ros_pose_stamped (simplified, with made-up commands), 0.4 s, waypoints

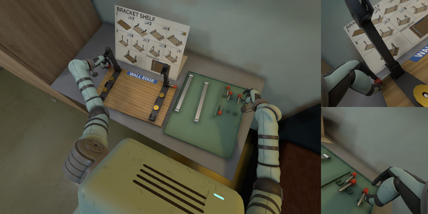R 655 -164 52, 21 33 -92, 96 13 26, 16, tips 13 19 104, 13 59 105, 5 36 62. L 512 604 41, 28 -21 -94, -96 -9 -26, 3, tips 12 -28 104, 13 -50 106, 5 -38 53. Base. Camera 147 12 833, 31 22 -92, 46 -88 -5
right_pose: {position: {x: 0.6550, y: -0.1644, z: 0.0524}, orientation: {x: -0.631, y: -0.750, z: -0.195, w: 0.026}}
right_gripper: {position: 0.0161}
right_thumb: {thumb_x: 0.0126, thumb_y: 0.0192, thumb_z: 0.1042}
right_index: {index_x: 0.0131, index_y: 0.0594, index_z: 0.1054}
right_middle: {middle_x: 0.0054, middle_y: 0.0364, middle_z: 0.0621}
left_pose: {position: {x: 0.5116, y: 0.6036, z: 0.0409}, orientation: {x: -0.717, y: 0.675, z: -0.174, w: 0.020}}
left_gripper: {position: 0.0031}
left_thumb: {thumb_x: 0.0125, thumb_y: -0.0284, thumb_z: 0.1043}
left_index: {index_x: 0.0129, index_y: -0.0503, index_z: 0.1057}
left_middle: {middle_x: 0.0054, middle_y: -0.0378, middle_z: 0.0530}
base: {forward: 0.0000, left: 0.0000, turn_left: 0.000}

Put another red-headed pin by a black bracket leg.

right_pose: {position: {x: 0.6548, y: -0.1651, z: 0.0523}, orientation: {x: -0.631, y: -0.750, z: -0.196, w: 0.026}}
right_gripper: {position: 0.0165}
right_thumb: {thumb_x: 0.0130, thumb_y: 0.0188, thumb_z: 0.1043}
right_index: {index_x: 0.0135, index_y: 0.0600, index_z: 0.1055}
right_middle: {middle_x: 0.0054, middle_y: 0.0364, middle_z: 0.0622}
left_pose: {position: {x: 0.5112, y: 0.5999, z: 0.0406}, orientation: {x: -0.716, y: 0.675, z: -0.175, w: 0.019}}
left_gripper: {position: 0.0000}
left_thumb: {thumb_x: 0.0158, thumb_y: -0.0508, thumb_z: 0.0952}
left_index: {index_x: 0.0180, index_y: -0.0272, index_z: 0.0956}
left_middle: {middle_x: 0.0053, middle_y: -0.0378, middle_z: 0.0529}
base: {forward: 0.0001, left: -0.0002, turn_left: 0.000}
